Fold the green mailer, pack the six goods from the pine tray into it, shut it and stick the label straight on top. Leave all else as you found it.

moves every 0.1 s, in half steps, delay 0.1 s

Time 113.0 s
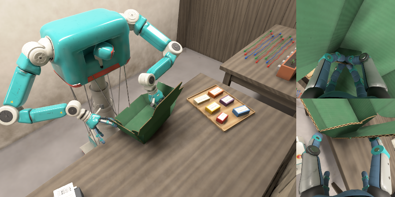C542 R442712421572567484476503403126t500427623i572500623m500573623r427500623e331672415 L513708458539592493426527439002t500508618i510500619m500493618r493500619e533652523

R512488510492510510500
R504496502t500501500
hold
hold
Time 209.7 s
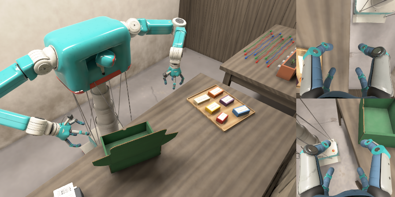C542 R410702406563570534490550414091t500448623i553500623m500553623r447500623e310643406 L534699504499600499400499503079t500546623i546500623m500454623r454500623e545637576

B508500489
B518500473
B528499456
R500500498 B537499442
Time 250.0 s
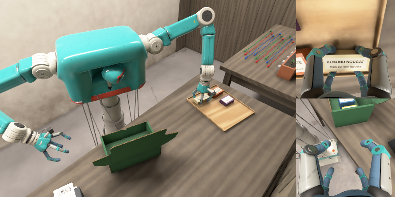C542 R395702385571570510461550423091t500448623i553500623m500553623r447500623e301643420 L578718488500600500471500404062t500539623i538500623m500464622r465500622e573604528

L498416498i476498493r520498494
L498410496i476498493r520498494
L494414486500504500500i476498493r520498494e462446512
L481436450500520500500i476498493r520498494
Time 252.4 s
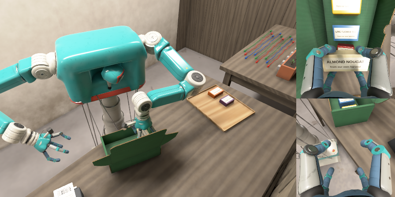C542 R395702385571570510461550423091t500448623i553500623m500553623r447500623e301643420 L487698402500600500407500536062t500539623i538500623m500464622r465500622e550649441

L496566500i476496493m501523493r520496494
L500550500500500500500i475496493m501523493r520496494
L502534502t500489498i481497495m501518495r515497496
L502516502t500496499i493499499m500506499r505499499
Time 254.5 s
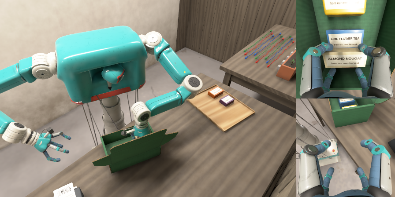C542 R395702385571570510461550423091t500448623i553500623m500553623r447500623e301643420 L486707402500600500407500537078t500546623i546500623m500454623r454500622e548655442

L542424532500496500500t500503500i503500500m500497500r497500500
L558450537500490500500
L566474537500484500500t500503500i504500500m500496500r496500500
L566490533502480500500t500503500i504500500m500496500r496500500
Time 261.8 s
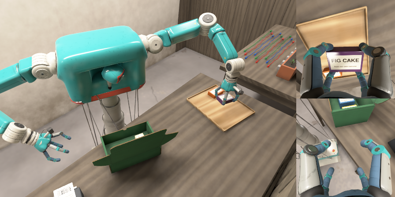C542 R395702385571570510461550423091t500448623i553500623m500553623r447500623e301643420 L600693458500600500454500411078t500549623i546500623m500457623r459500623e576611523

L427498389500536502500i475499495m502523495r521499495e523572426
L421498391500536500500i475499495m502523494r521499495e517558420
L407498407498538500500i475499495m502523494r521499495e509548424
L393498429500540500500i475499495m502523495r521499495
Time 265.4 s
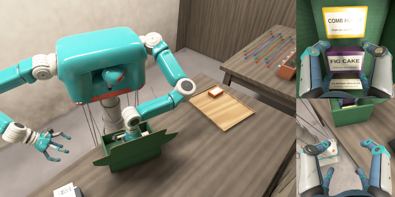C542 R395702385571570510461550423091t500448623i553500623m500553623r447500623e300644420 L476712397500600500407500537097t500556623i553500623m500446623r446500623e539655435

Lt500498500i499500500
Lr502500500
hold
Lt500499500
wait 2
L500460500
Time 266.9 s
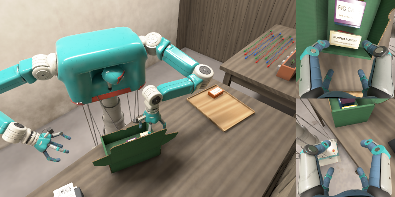C542 R395702385571570510461550423091t500448623i553500623m500553623r447500623e300644420 L498693409499600499402500520098t500556623i556500623m500445623r444500623e560645449

L617496551502462498500t500503500i503500500r497500500
L619496549500462498500t500502500m500497500r497500500
L617496549500462500500i502500500
L619496547500462500500t500501500
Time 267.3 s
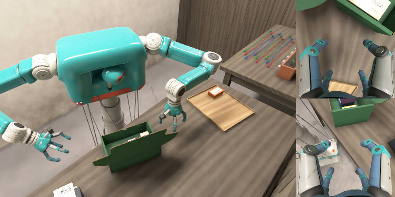C542 R395702385571570510461550423091t500448623i553500623m500553623r447500623e300644420 L528693421500600500401500487106t500559623i559500623m500440624r440500623e575642472

L619496545500462500500
L619496543500462498500
L619496545500462498500
L619496549500462500500
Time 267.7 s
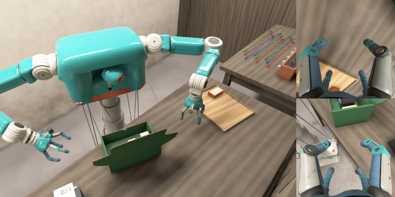C542 R395702385571570510461550423091t500448623i553500623m500553623r447500623e300644420 L554693431500600500409500459107t500560623i560500623m500440624r440500623e581632496

L615496557498462500500
L601498573498460498500
L587502589500460498500
L571502605500460498500
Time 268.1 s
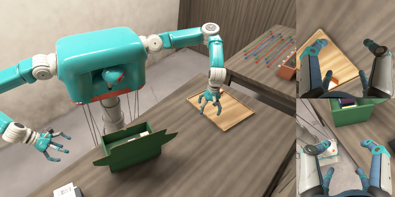C542 R395702385571570510461550423091t500448623i553500623m500553623r447500623e300644420 L575693442500600500422500437107t500560623i560500623m500440624r440500623e580621513

L557504615500460500500
L551504617500462500500
L551504619500462498500
L551504619500462498500
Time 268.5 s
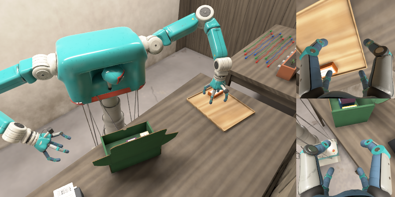C542 R395702385571570510461550423091t500448623i553500623m500553623r447500623e300644420 L591695470500600500448500415107t500560623i560500623m500440624r440500623e572602526

L551504619500462500500
L551506621500462500500
L549510615500464498500
L535526580500476498500
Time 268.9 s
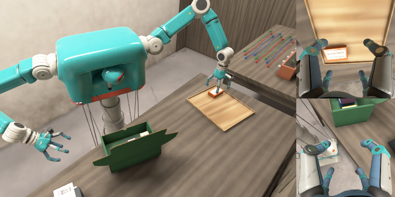C542 R395702385571570510461550423091t500448623i553500623m500553623r447500623e300644420 L601697495500600500475500403107t500560623i560500623m500440624r440500623e565591530

L518540542500488500500
L506530516
L502510506
hold
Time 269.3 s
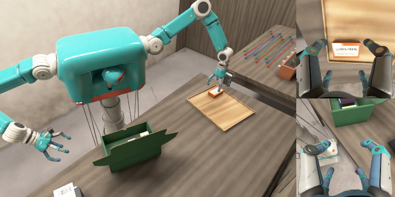C542 R395702385571570510461550423091t500448623i553500623m500553623r447500623e300644420 L605704504500600500483500401107t500560623i560500623m500440624r440500623e566593530

hold
L496524498
L492550498
L494556500
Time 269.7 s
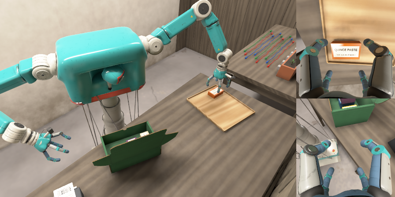C542 R395702385571570510461550423091t500448623i553500623m500553623r447500623e300644420 L604706504500600500483500401107t500560623i560500623m500440624r440500623e567595530

L498546500
L498540500
L498532500
L500518500
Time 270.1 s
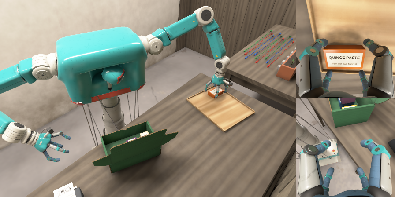C542 R395702385571570510461550423091t500448623i553500623m500553623r447500623e300644420 L603718504499600500483500401107t500560623i560500623m500440624r440500623e571602529

hold
hold
Lt500495500i496500500m500503500r503500500
L500498502t500487500i489500500m500511500r511500500
Li488500500r511500500
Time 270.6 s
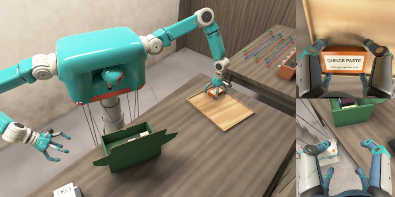C542 R395702385571570510461550423091t500448623i553500623m500553623r447500623e300644420 L603720504500600500483500401106t500559623i560500623m500440624r440500623e572604529

Li489500500m500511500r511500500
Lt500506500i500500499m500505500r505500500
Lt500501501i491500500m500508500r508500500
Lt500493500i482500498m500516498r517500498
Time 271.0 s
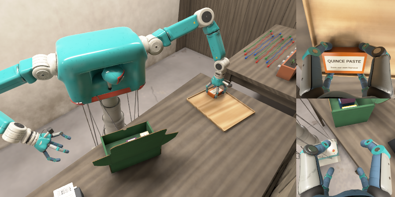C542 R395702385571570510461550423091t500448623i553500623m500553623r447500623e300644420 L603720504500600500483500401084t500548623i549500623m500451624r451500623e572604529

Lt500484499i474500496m500523496r524500496
Lr520500496
hold
Lt500489499
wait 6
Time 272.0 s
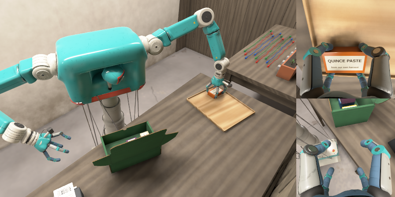C542 R395702385571570510461550423091t500448623i553500623m500553623r447500623e300644420 L603720504500600500483500401079t500548624i546500623m500456623r457500623e572604529

hold
L498478500
L498456500
L500432500
L498416500500502500500
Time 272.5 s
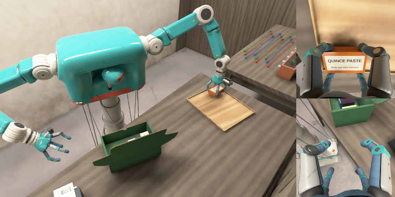C542 R395702385571570510461550423091t500448623i553500623m500553623r447500623e300644420 L603716504500600500483500401079t500548624i546500623m500456623r457500623e570601529

L496410494
L488416482500504500500e466454514
L473440444500516500500
L455468403500528502500
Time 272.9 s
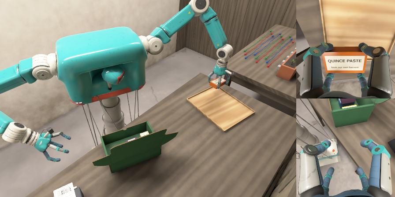C542 R395702385571570510461550423091t500448623i553500623m500553623r447500623e300644420 L603698502500600500481500402079t500548624i546500623m500456623r457500623e563589531

L447486385502532502500
L445494379500534502500i477499496m501520497r519499497
L443498379500534502500i477499496m501520497r519499497
L441498379500534502500i477499496m501520497r519499497
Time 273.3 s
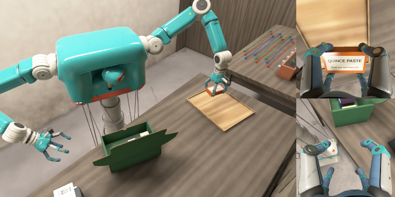C542 R395702385571570510461550423091t500448623i553500623m500553623r447500623e300644420 L591693476500600500456500410079t500548624i546500623m500456623r457500623e566593529

L441498379500534500500i477499495m501520496r519499496
L439498381498536500500i477499495m501520496r519498496
L427498391498536502500i477498496m501520496r519498496e539598434
L413496405500536502500i477498496m502520496r519498496e527582418
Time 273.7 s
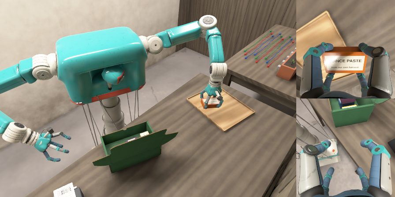C542 R395702385571570510461550423091t500448623i553500623m500553623r447500623e300644420 L579693452500600500436500423079t500548624i546500623m500456623r457500623e577613521

L395496421500536500500i477498496m502520496r519498496
L383500437500536500500i477498496m502520496r519498496
L381498445500534500500i477498496m502520496r519498496
L379498447500534500500i477498496m502520496r519498496
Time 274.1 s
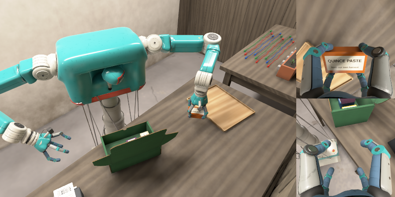C542 R395702385571570510461550423091t500448623i553500623m500553623r447500623e300644420 L554693433500600500416500446079t500548624i546500623m500456623r457500623e581630503

L379498449500534500500i477498496m502520496r519498496
L377500449502534502500i477498496m502520496r519498496
L377498447500534502500i477498496m502520496r519498496
L379498445500534500500i477498496m502520496r519498496
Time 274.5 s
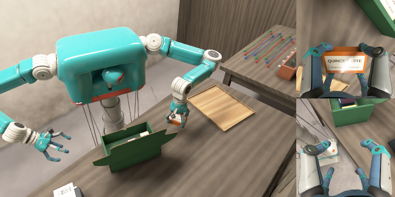C542 R395702385571570510461550423091t500448623i553500623m500553623r447500623e300644420 L531693423500600500406500466079t500548624i546500623m500456623r457500623e578642479

L379498445500534500500i477498496m502520496r519498496
L381496445500534500500i477498496m502520496r519498496
L379496447500536502500i477498496m502520496r519498496
L379496447498536502500i477498496m502520496r519498496
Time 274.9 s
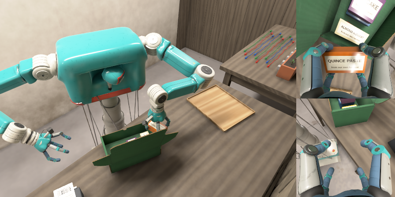C542 R395702385571570510461550423091t500448623i553500623m500553623r447500623e300644420 L501693409500600500400500495079t500548624i546500623m500456623r457500623e563648453

L379496445498534500500i477498496m502520496r519498496
L381496443498534500500i477498496m502520496r519498496
L381498445498534502500i477497496m502520496r519497496
L387502449498532502500i477497496m502520496r519497496
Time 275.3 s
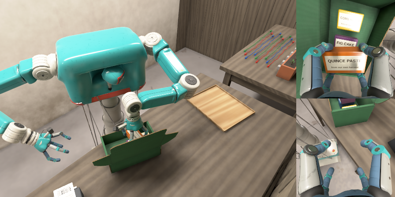C542 R395702385571570510461550423091t500448623i553500623m500553623r447500623e300644420 L475693397500600500402500522079t500548624i546500623m500456623r457500623e542648434

L414524461498524500500i477497496m502520496r519497496
L446550473498516500500i477497496m502520496r519497496
L476566488i477497496m503520496r518497496
L494566498i477497496m503520496r518497496
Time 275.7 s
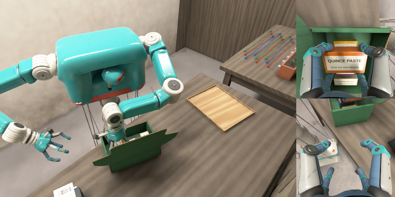C542 R395702385571570510461550423091t500448623i553500623m500553623r447500623e300644420 L458701390500600500407500537079t500548624i546500623m500456623r457500623e523648426

L502552502i477497496m503520496r519497496
L502534502500500500500t500492500i482498498m502515498r514498498
L500514502t500497500i494499500m501505500r505499500
Lt500501500i501500500m500499500r499500500
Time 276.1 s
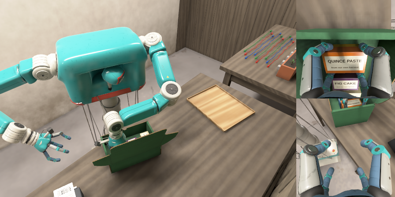C542 R395702385571570510461550423091t500448623i553500623m500553623r447500623e300644420 L458711390500600500407500537079t500548624i546500623m500456623r457500623e521653427

L500502500t500502500i502500500m500498500r498500500
Lt500503500i503500500m500497500r497500500
Lt500504500i504500500m500496500r496500500
Lt500506500i506500500m500493500r491500500
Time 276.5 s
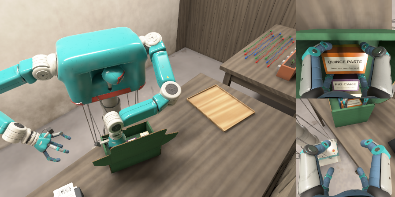C542 R395702385571570510461550423091t500448623i553500623m500553623r447500623e300644420 L458712389500600500407500537085t500551624i549500623m500452623r454500623e521653427

Lt500503500i504500500
Lt500500499r495500500
Lm500499500
Lt500499500
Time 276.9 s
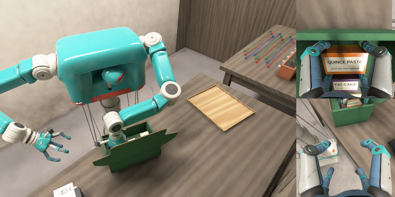C542 R395702385571570510461550423091t500448623i553500623m500553623r447500623e300644420 L458712389500600500407500537094t500554623i553500623m500446623r446500623e521654427

hold
hold
hold
hold
